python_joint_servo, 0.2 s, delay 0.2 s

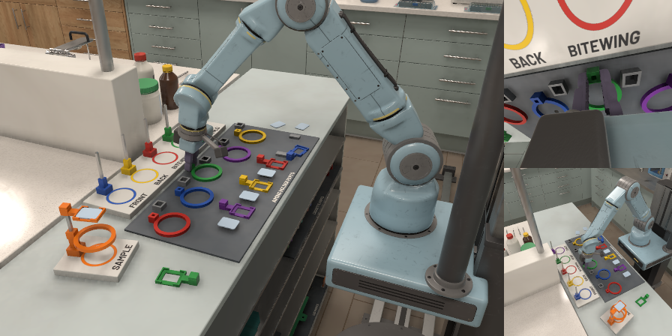R joints -15 32 -6 107 -6 35 -1, 575 98 927, 18 1 -98, 1 -100 -1, 16. Torso joints 503. Camera 20 972 1529, 34 -79 -51, -92 -39 -2
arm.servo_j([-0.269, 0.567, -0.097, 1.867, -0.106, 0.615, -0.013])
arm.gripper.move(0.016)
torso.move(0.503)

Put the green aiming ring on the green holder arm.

arm.servo_j([-0.271, 0.551, -0.100, 1.862, -0.114, 0.639, -0.019])
arm.gripper.move(0.000)
